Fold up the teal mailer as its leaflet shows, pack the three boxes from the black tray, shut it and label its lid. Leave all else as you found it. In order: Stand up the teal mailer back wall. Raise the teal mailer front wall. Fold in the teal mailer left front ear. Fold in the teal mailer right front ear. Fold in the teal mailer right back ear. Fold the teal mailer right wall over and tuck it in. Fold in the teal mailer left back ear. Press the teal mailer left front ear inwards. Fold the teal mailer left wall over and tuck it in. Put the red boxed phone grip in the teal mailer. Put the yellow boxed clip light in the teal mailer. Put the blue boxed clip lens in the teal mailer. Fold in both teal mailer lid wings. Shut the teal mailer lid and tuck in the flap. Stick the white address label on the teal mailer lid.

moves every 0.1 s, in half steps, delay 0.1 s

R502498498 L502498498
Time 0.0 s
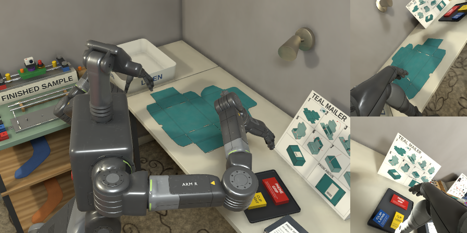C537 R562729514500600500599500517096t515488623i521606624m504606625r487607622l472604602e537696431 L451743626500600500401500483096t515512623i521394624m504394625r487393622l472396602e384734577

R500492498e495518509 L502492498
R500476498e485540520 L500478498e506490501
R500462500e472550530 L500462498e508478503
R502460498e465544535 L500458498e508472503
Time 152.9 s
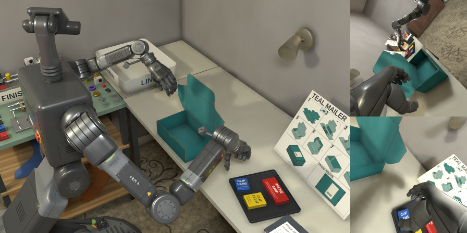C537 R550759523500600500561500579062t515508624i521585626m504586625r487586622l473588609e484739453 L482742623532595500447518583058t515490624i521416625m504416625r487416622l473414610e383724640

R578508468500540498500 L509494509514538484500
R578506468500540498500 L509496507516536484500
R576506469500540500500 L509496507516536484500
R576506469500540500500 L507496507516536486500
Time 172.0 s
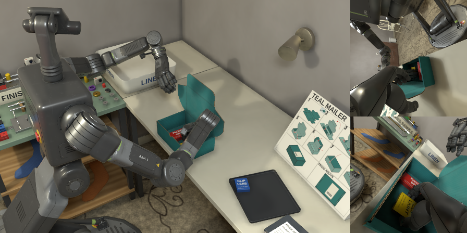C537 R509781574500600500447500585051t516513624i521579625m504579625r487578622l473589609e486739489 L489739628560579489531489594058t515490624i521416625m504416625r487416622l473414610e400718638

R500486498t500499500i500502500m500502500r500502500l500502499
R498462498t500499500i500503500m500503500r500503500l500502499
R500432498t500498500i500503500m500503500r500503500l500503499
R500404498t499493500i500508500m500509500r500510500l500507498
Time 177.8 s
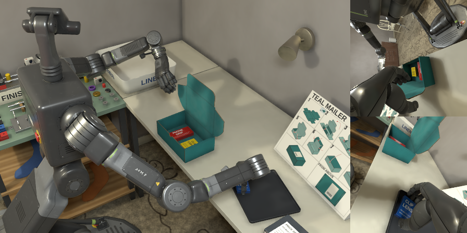C537 R556779514500600502492498600063t515508625i521590625m504583625r487578621l472570609e493731457 L489739628560579489531489594058t515490624i521416625m504416625r487416622l473414610e401718638

Rl500495500
Ri500494500l500495500
Rl500495500
Rl500495500
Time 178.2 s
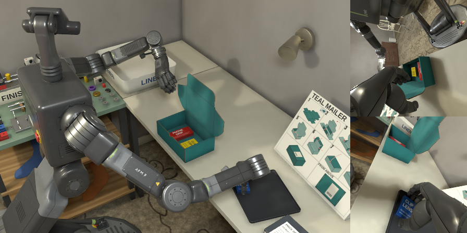C537 R556779514500600502492498600063t515508625i522590625m504583625r487579622l472563609e493731457 L489739628560579489531489594058t515490624i521416625m504416625r487416622l473414610e401718638

Rl501495500
Ri499493501l501495500
Rl500495500
Rl500495500
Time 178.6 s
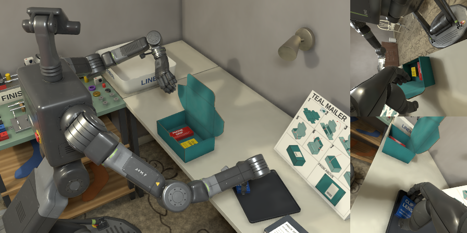C537 R556779514500600502492498600063t515508625i521590625m504583625r487579622l473557609e493731457 L489739628560579489531489594058t515490624i521416625m504416625r487416622l473414610e401718638

Ri500494500
Ri500495500
Rt500502500i500499500r500502500l499504501
Rt500507500i500496501m500498500l500529500
Rt500509500i500495501m500497500r500501500
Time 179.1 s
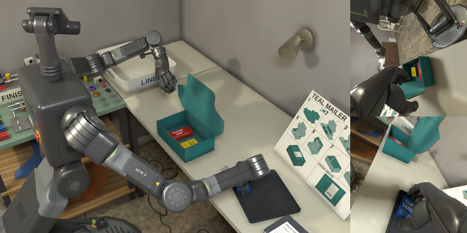C537 R556779514500600502492498600063t515508625i521590625m504583625r487579622l472554609e493731457 L489739628560579489531489594058t515490624i521416625m504416625r487416622l473414610e401718638

Rt500509499i500493500m500496499r500499500l501520499
Rt500509499i500491500m500495499l501505499
Rt500510499i499490500m500493499r500498500
Rt499510499i499489500l500499500
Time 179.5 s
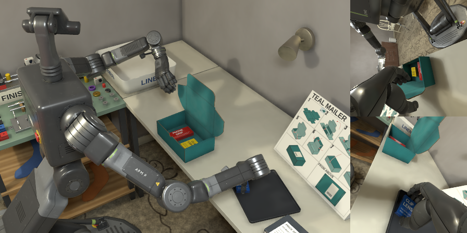C537 R556779514500600502492498600058t516513624i521590625m504583625r487580622l472581610e493731457 L489739628560579489531489594058t515490624i521416625m504416625r487416622l473414610e401718638

Rt499511499m501492499r501497500
Rt499514498m501491499l500498500
R498494498
R498458498
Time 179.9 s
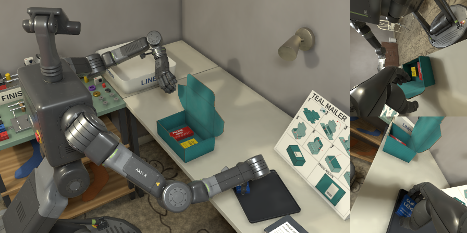C537 R556780514500600500492500600055t516513624i521584625m504582625r488580622l472580610e493731457 L490739628560579489531489594058t515490624i521416625m504416625r487416622l473414610e401718638

R495418505
R475402526500494500500
R452420547500488500500
R433446566500482500500
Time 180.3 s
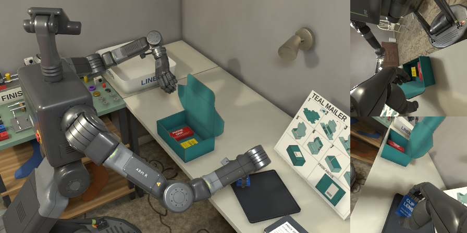C537 R555769515500600500491500600055t516513624i521584625m504581626r488580622l472579609e494729455 L490739627560579490531488594058t515490624i521416625m504416625r487416622l473414610e401718638

R423464578500480500500
R419476581500480502500
R417478583500480500500
R419480583500478500500
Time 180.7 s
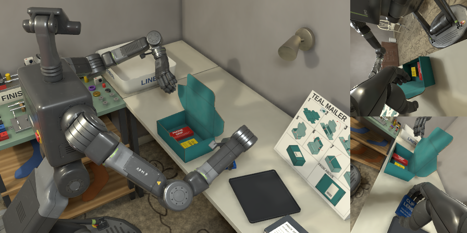C537 R541761529500600500479501598055t516513624i521584625m504581626r488580622l472579609e493731458 L489739628560579490531489594058t515490624i521416625m504416625r487416622l473414610e401718638

R419482585502478500500
R424484588502478502500
R426488590500480502500
R431492593500480500500
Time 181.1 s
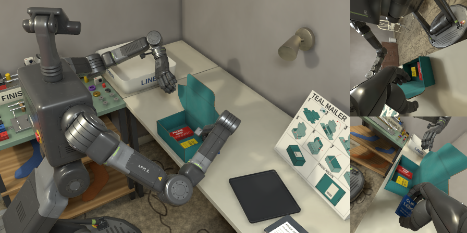C537 R526758545500600500465500594055t516513624i521584625m504581626r488580622l472579609e493733466 L489739628560579490531489594058t515490624i521416625m504416625r487416622l473414610e401718638

R435498594500480500500
R437504596502480500500
R444514589502482500500
R459536565502488500500
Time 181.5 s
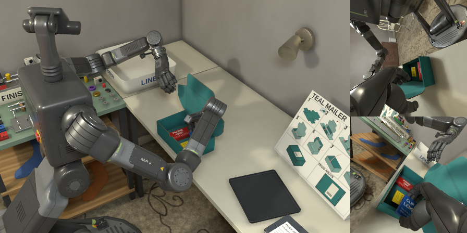C537 R513757564500600500452500588055t516513624i521584625m504581626r488580622l472579609e493734481 L489739628560579490531489594058t515490624i521416625m504416625r487416622l473414610e401718638

R475560538500492500500
R490576514t498515498i501496500r500497499
R496574503
R499558496
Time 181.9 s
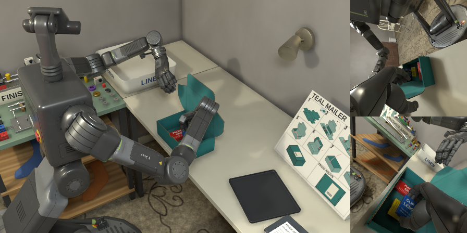C537 R507767574500600499447501585055t516513624i521584625m504581626r488580622l472579609e489736488 L489739628560579489531489594058t515490624i521416625m504416625r487416622l473414610e400718638

R499540496
R500520498
hold
hold
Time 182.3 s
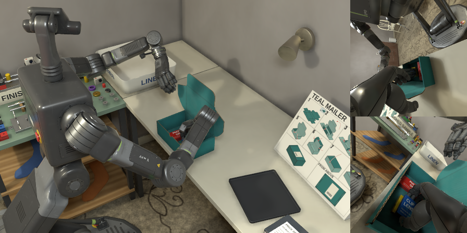C537 R507777574500600500447500585055t515513624i521583625m504581625r488580622l472579609e487739488 L489739628560579489531489594058t515490624i521416625m504416625r487416622l473414610e400718638

Rt499511499i500497500m500494499r500498500
R500496498t500504500i500499500m500498500r500499500
R500494498t500499500i500501500m500501500r500501500l500501500
R500488498t500499500i500502500r500501500l500502500
R500460498t500499500i500502500m500502500r500502500l500503500
R499426496t500498500i500503500m500502500r500503500l500503500
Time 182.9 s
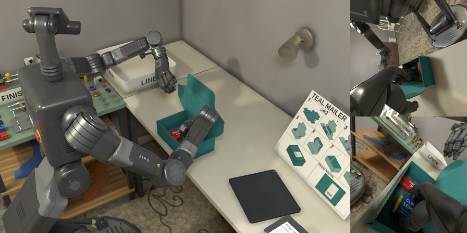C537 R507776574500600500447500585058t515510624i521585625m504583626r488581622l472579610e487738488 L489739628560579489531489594058t515490624i521416625m504416625r487416622l473414610e401718638

R504400485500502500500t500495500i500505500m500505500r500507500l500507500
R512396470i500502500l501505500
R528412441500504500500l501503500
R542436415500506500500r500501500l501502500
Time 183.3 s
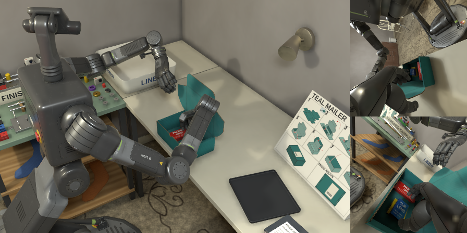C537 R508760571500600500447500585066t515507624i521589625m504587626r487587622l472587610e491734487 L489739628560579489531489594058t515490624i521416625m504416625r487416622l473414610e400718638

R550452398500508502500l500502500
R550458398502508500500l500503499
R548462412505498495500
R543468433509484491500
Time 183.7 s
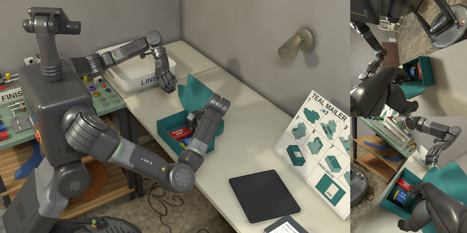C537 R517749554500600500451500587068t515505624i521588625m504588626r487588622l473589609e495731474 L489739628560579489531489594058t515490624i521416625m504416625r487416622l473414610e400718638

R537474460512474488500
R528480484516468486500l499503499
R522486499518464483500
R519490503518464483500
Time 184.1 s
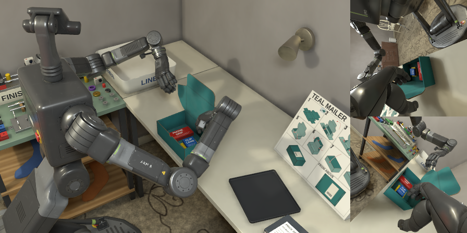C537 R525744545507599509439497580068t515505624i521588625m504588626r487588622l474587610e497728468 L489739628560579490531489594058t515490624i521416625m504416625r487416622l473414610e400718638

R517490506518464483500
R515490508518464485500
R517492508516464484500
R517492508516464484500
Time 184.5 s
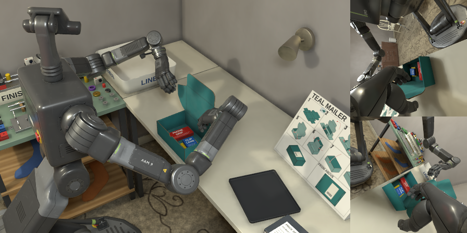C537 R529742547514596524422496562068t515505624i521588625m504588626r487588622l473588610e499726470 L489739628560579489531489594058t515490624i521416625m504416625r487416622l473414610e401718638

R517492508518466483500
R517492508518466485500
R517492508518466485500
R517492508516464484500
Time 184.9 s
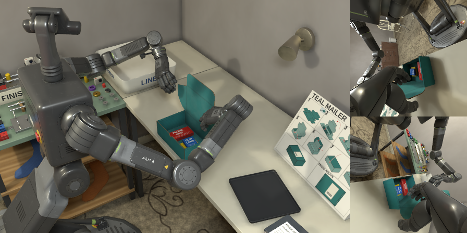C537 R532741549516592536410499544068t515505624i521588625m504588626r487588622l473588610e500723473 L489739628560579490531489594058t515490624i521416625m504416625r487416622l473414610e400718638

R518492510518464483500
R517492508518464483500
R517494508518464483500
R517492508516466484500e516470510
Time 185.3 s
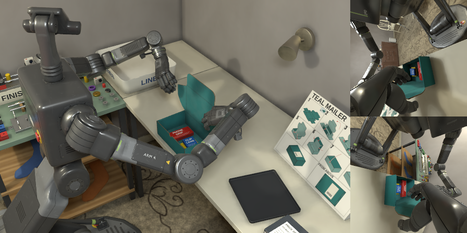C537 R537740552515584552402505519068t515505624i521588625m504588626r487588622l473588610e502720476 L489739628560579490531489594058t515490624i521416625m504416625r487416622l473414610e400718638

R511494506511478490500e513472504
hold
hold
hold
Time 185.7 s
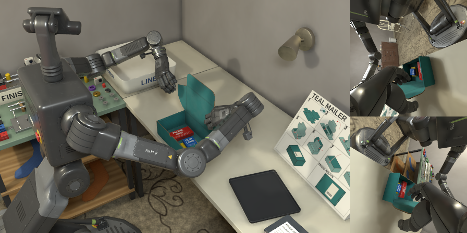C537 R539739553511579561401511504068t515505624i521588625m504588626r487588622l473588610e504716478 L490739628560579490531489594058t515490624i521416625m504416625r487416622l473414610e400718638

hold
R490504518t500501500i500499500m500499500r500496500l499498500 L514504486
R481512535t500506500i499496500l499498500 L530512471500502500500
R475518550t500503500i500497500m500498500r500498500l499502499 L541516462
R477518548t500503500r500498500l499502498 L537516466500502500500
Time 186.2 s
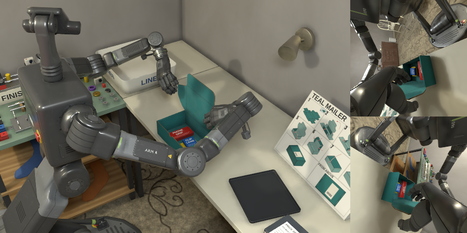C537 R537740557511579561401511504065t515507624i521587625m504587626r487585622l473584611e503717480 L492740625560579489532489594058t515490624i521416625m504416625r487416622l473414610e403718637

R484510531t500508500i500495500m500496499r500499500 L523508478
Rt500501500i500499500m500499500l500501499 L508502489
Rt500506500i500496500m500498500
Rt499497500i500501500
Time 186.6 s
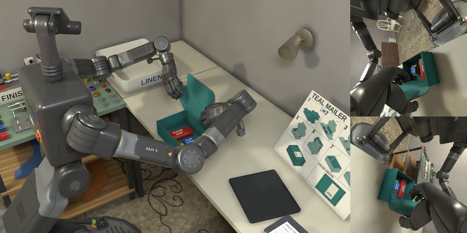C537 R535743563512579560401511504055t516513624i521582625m504584625r488584622l472585609e502718484 L498743621560579489533489594058t515490624i521416625m504416625r487416622l473414610e408719634

hold
Rt499500500i500499500m500499500r500499500 Lt500499500i500501500m500501500r500501500
R493498495t500505500i500495500m500495500r500495500l500496500 L493498495t500496500i500505500m500505500r500505500l500503500
R486498490t500505500 L486498490i500505500
R484498488500504498500t500504500i500495500m500495500r500495500l500496500 L482496490500496500500t500496500i500505500m500505500r500505500l499503500
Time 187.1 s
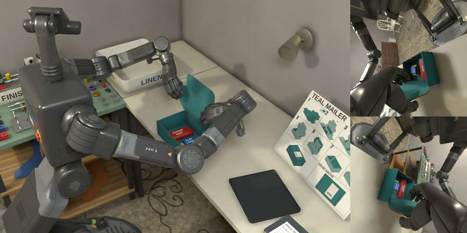C537 R534743563511579560401511504054t515513624i521581625m504583625r488583622l473585610e502718483 L497743621560579489533489594056t515489624i521418625m504418625r487417622l473415610e407719634

R487496492500512498500t500499500i500495500m500495500r500495500l500496500 L487496492500490498500t500496500i500505500m500505500r500505500l499503500
R489496496500522500500i500495500m500495500r500495500 L491498493500482500500t500496500i500505500m500505500r500505500
R488496498500530500500i500495500m500495500r500495500l500496500 L493498491500474500500t500496500i500505500m500505500r500505500l500503500
R485498496500536500500i500496500m500495500r500495500l500496500 L492496489500468500500t500501500i500504500m500505500r500506500l500503500
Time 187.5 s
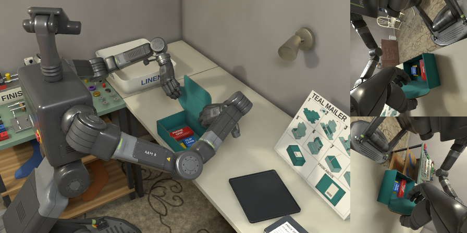C537 R532742561516579559401512511045t515514624i521574625m504576625r488576622l473579610e501721479 L495742619561579492527489596045t515484625i521425625m504424625r487424622l472420610e403721635

R481496497500538500500i500496500m500495500r500495500 L490496485500466500500i500504500m500505500r500506500
R479496497502538500500i500496500m500495500r500495500l500496500 L489496481500466500500i500504500m500505500r500506500l500503500
R476496500502538500500i500496500m500495500r500495500l500496500 L491496479500466498500i500504500m500505500r500506500l500503500
R476498502502536500500i500496500m500495500r500499500l500496500 L493498479500468498500i500504500m500505500r500506500l500503500
